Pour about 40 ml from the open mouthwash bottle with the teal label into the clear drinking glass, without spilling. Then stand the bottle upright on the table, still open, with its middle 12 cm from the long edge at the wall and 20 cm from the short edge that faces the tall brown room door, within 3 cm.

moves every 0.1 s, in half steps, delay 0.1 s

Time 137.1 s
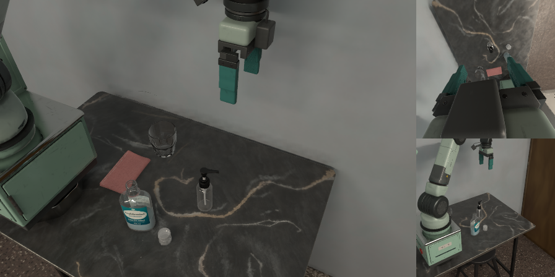C544 R515587379500600500454500411094e434515383

hold
R496502499502500502500
R488506498503498505500
R473516493504494509500
R457528490506492513500
R444542485508490520500
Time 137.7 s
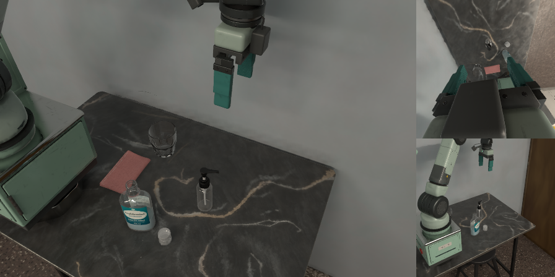C544 R510590378495600502457500410094e434514383

R436554484510488522500
R430564483510488524500
R430568483510488524500
R430574481509488526500
R436574482508488524500
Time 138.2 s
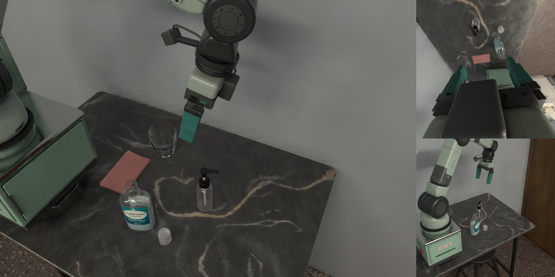C544 R492606374474596510467500406094e434515378

R438578482508488524500
R442578485506488523500
R442578485505488525500
R446580484505488527500
R452576487505486527500
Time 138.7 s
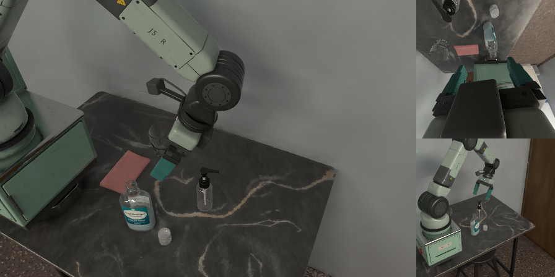C544 R476627370451586511478500403094e443522373

R457570490505486527500
R467556494504488523500
R477544494502490521500
R488528498501494514500
R492518499500496510500
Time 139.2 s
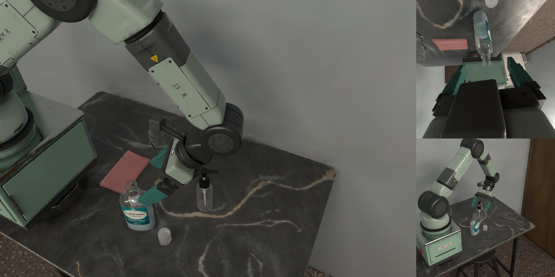C544 R467643367432573508488500401094e455536370

R496508499
hold
hold
R500502500500500500484
R498514502
R494530501
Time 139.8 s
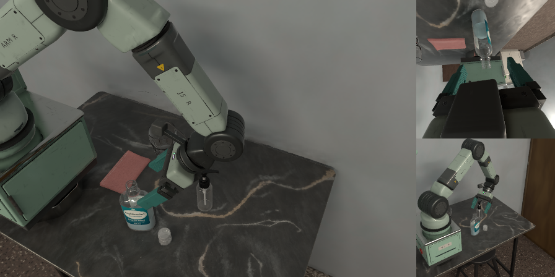C544 R466645367430571507490500401094e458539370

R487556504
R479578506
R472588507
R469586504
R469572502
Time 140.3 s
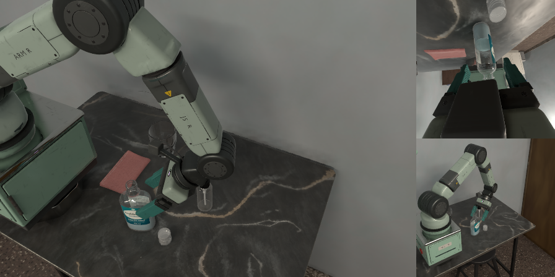C544 R462661368429570507490500401078e463549369

R469556502
R479534502
R487518502
hold
hold
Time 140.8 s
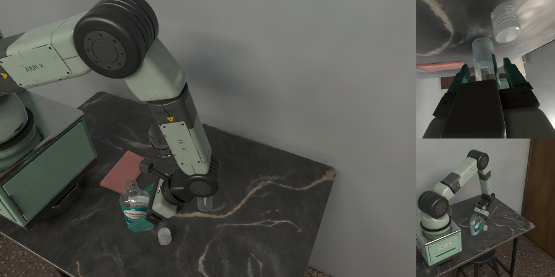C544 R455674369430571507489500401078e467557369

R500500500
R500500500500498500460
R500500500500498500460
R500500500500500500460
R500500500500500500460
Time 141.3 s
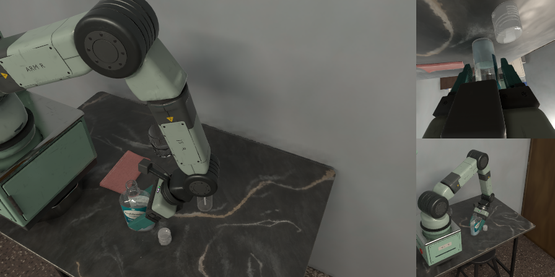C544 R455675369430571507490500400060e467557369

R500500500500500500460
R500500500500500500490
R500500500500500500490
R500500500500500500490
hold
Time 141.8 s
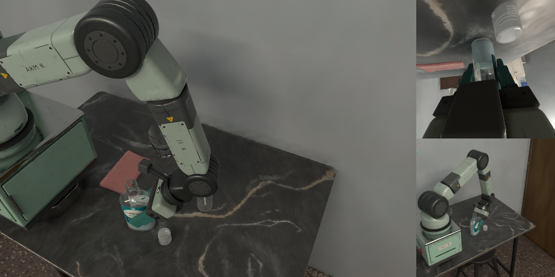C544 R455675369430571507490500400050e467557369

hold
hold
hold
R498490502
R497478504500502498500
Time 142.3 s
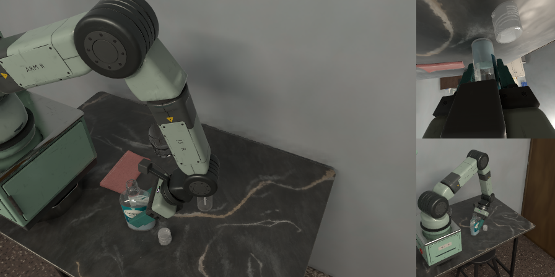C544 R455674369430571507490500400050e467557369

R499464516500506490500
R501454527497508481500
R503456537497512475500
R508466542496514469500
R514474547494516466500
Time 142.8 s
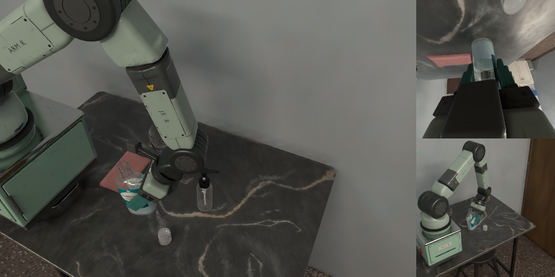C544 R455665376443581510483500402050e460543371

R519476550492516466500
R527480554492516468500
R534484557492516468500
R540488558490514468500
R544490559488514465500
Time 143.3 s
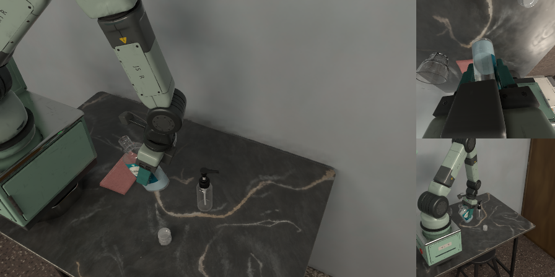C544 R462660390472596509468500405050e450528380

R550494558488516467500
R554496557487516469500
R557500553485514469500
R558504549485514469500
R559506546484516468500
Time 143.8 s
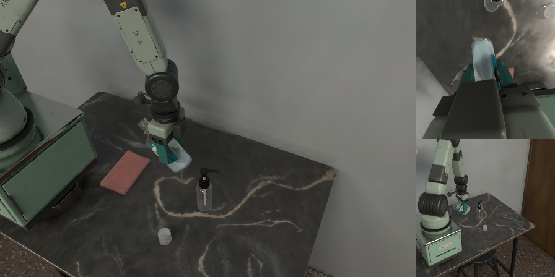C544 R476659405502600498455500410050e445524400

R557508541482516468500
R551510532481514470500
R546510525483512470500
R532510514484510475500
R521510506485506481500
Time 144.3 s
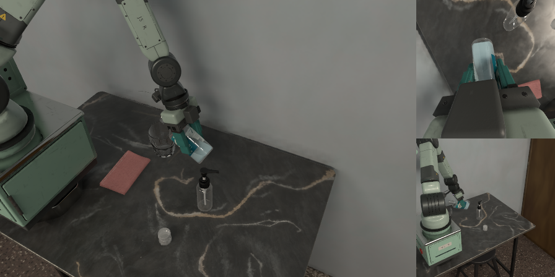C544 R490661414528594481444500417050e438532431

R512506502490504486500
R506502499494502491500
R502502498
hold
hold
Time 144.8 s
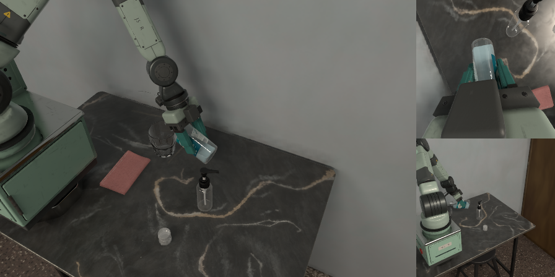C544 R492663415536590474442500419050e433540445

hold
hold
hold
R498500500
hold
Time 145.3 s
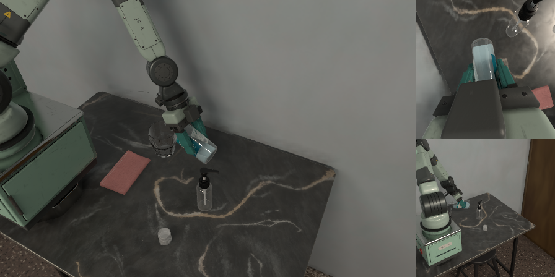C544 R492663415536590474442500419050e433540445

hold
hold
Re497504507
Re494504509
hold
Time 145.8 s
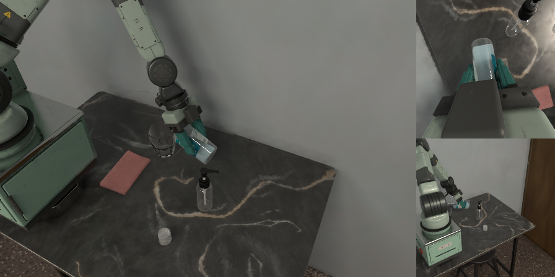C544 R492663415536590474442500419050e433540445

Re494506509
R500500500498500498500
R502498498497500495500
R504496499492500490500
R505496497489500484500
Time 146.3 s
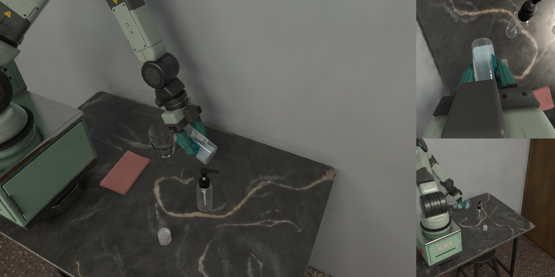C544 R493663414538588472441500419050e431541447

R502492498486500479500
R502484498484500477500
R502478500484500479500
R500478498486500479500
R500480500487500481500
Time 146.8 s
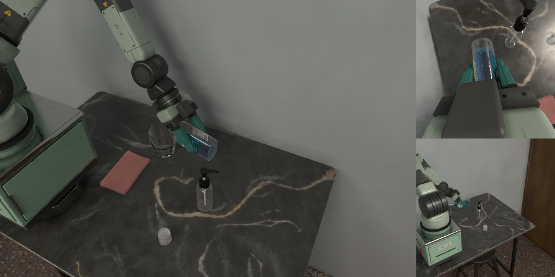C544 R493659414553575461442500419050e422547458

R500482502487500483500
R498486500490500488500
R498488500492500490500
R500490500494500491500
R500492502495500493500e489506506
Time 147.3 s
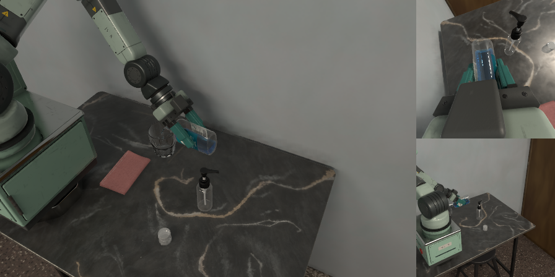C544 R493655414563564455442500419050e411556467

R498492500497500495500e496498501
R498494500499500496500
R500496502498500498500
R500498502498500498500
hold
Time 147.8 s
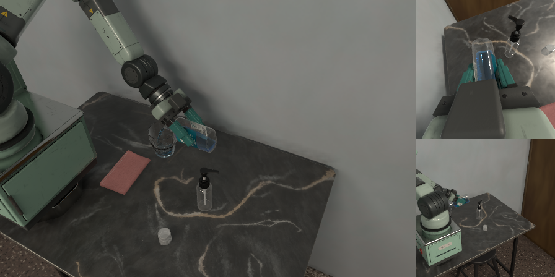C544 R493654414565560453442500419050e408557469

hold
hold
hold
hold
hold
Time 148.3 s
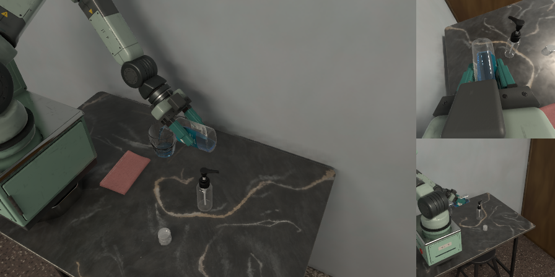C544 R493654414566559453442500419050e408558469

hold
hold
hold
hold
hold
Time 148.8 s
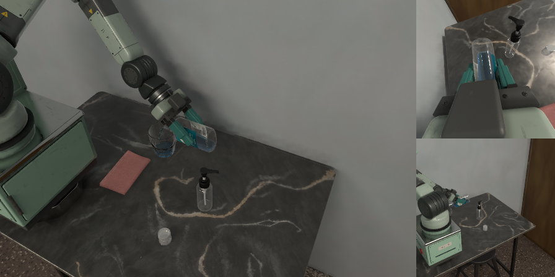C544 R493654414565559453442500419050e408557469

hold
hold
hold
hold
hold
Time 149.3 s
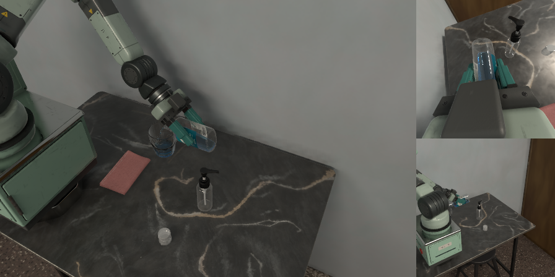C544 R493654414565559453442500419050e408557469

hold
hold
hold
hold
hold
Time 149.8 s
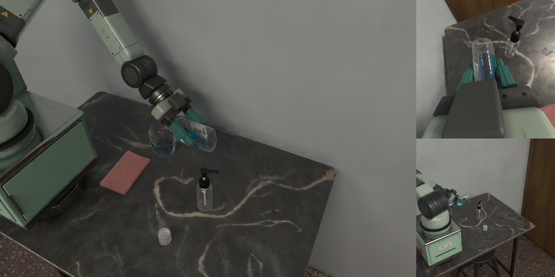C544 R493654414565559453442500419050e408557469

hold
hold
R500506498503500505500
R502512498506500511500
R502520498513500519500
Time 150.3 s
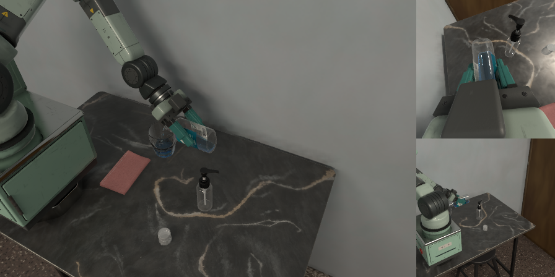C544 R493654414564561454442500419050e409557468

R502528498518500526500
R500530500521500528500
R498530502523500531500
R497520504523500531500
R497512504523500531500
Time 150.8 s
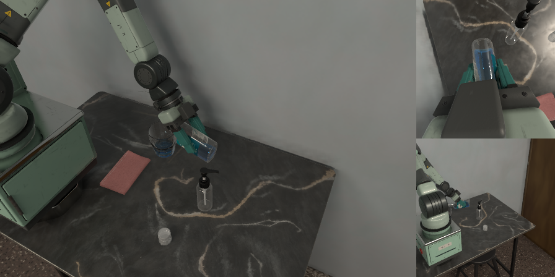C544 R493662414546582467441500419050e425545455

R502502500523506529500
R513496496521510528500
R525492495522514526500
R536492492522518524500
R545494490522520524500
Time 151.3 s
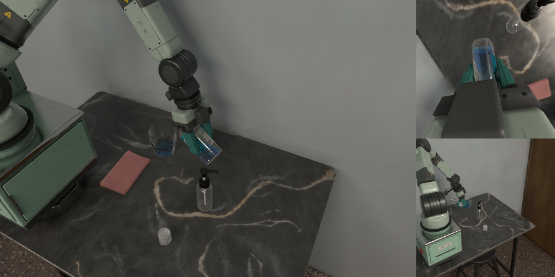C544 R496662414520596483435500424050e435542445

R549496491522520522500
R553496490523520521500
R554498492523520521500
R554500492523520519500
R556502492525522517500
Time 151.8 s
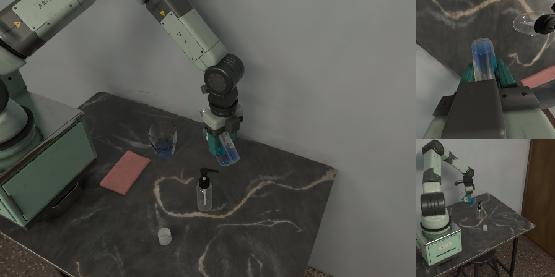C544 R510661411498600502421499438050e451549434

R556504494527522517500
R554506496527520517500
R549506497528520513500
R545508498528522513500
R541512499528522511500
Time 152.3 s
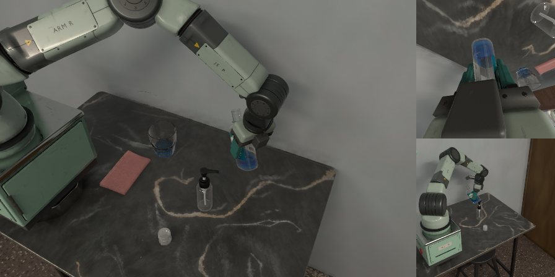C544 R524662410486595528411500455050e466562416

R536514501530520512500
R532516502531520510500
R528518503531522510500
R522520502531522508500
R518526501529520507500
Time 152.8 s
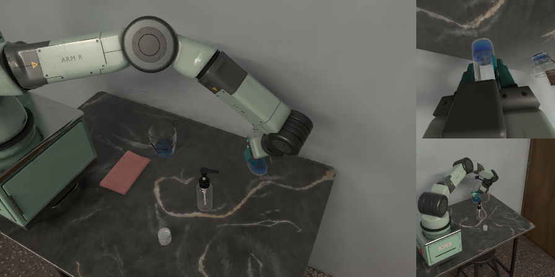C544 R533666410484581556404500473050e474577398

R513534505524516504500
R507540503518512503500e504552476
R504530503
R502518500502502500500
hold
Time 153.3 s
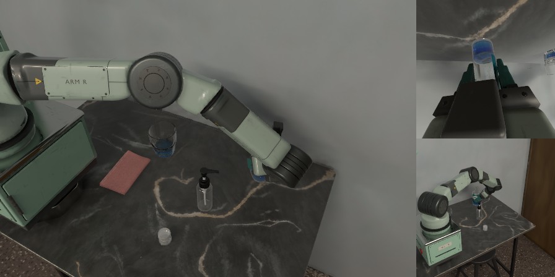C544 R536674411488571569401500483050e475590389

hold
hold
R498502500500500500540
R498502500500500500540
R500502500500500500540
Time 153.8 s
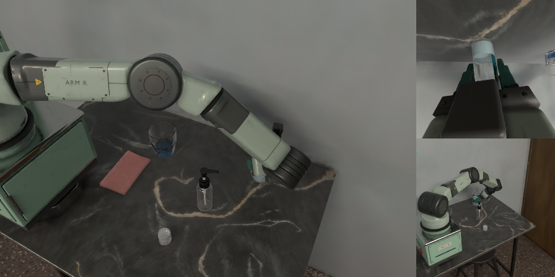C544 R536675411489571570401500484059e475590388

R502500500500500500528
R500500500
hold
R500498500
R501492494
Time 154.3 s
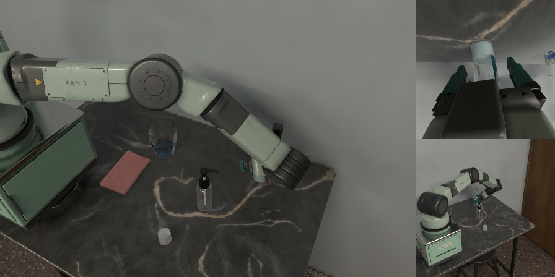C544 R536675411489571570401500484094e475591388

R503486486
R505472474
R507454465
R506436456
R507426452
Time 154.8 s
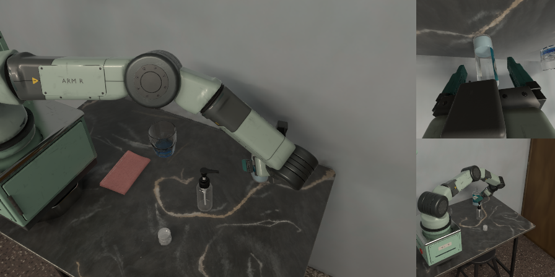C544 R537667404489571570401500484094e475587386

R508420457
R508414459
R504420468
R503428472
R503450482e497482495
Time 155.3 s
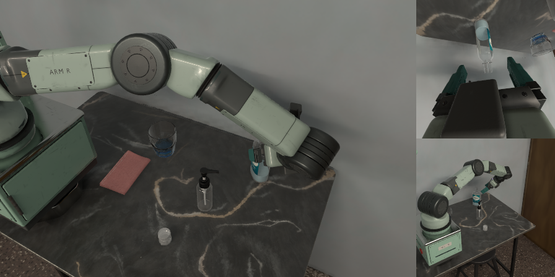C544 R538645394489571570401500484094e474575380

R502468490
R501484496
hold
hold
hold
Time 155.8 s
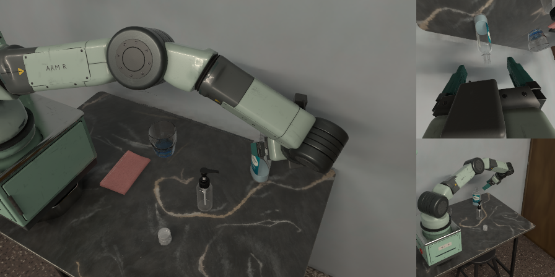C544 R539639391489571570401500484094e473572378

hold
hold
hold
hold
hold
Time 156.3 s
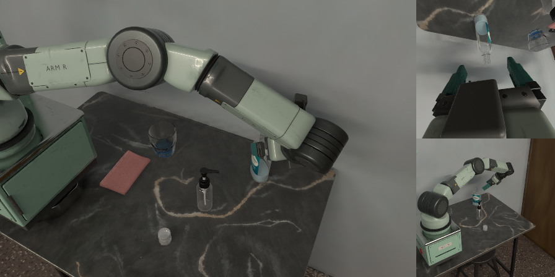C544 R539639391489571570401500484094e473572378

hold
hold
hold
hold
hold
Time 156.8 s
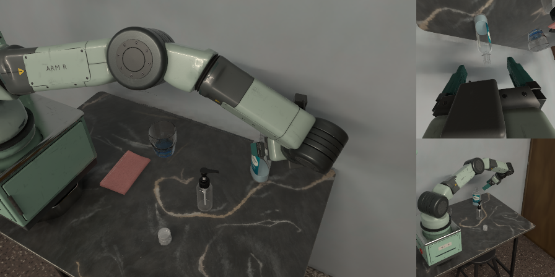C544 R539639391489571570401500484094e473572378

hold
hold
hold
hold
hold
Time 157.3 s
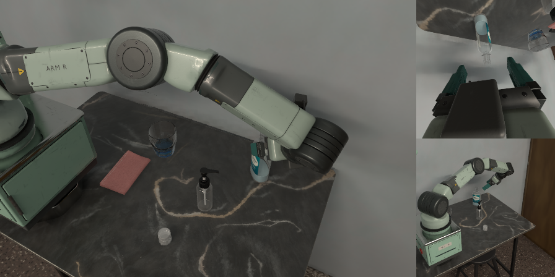C544 R539639391489571570401500484094e473572378

done
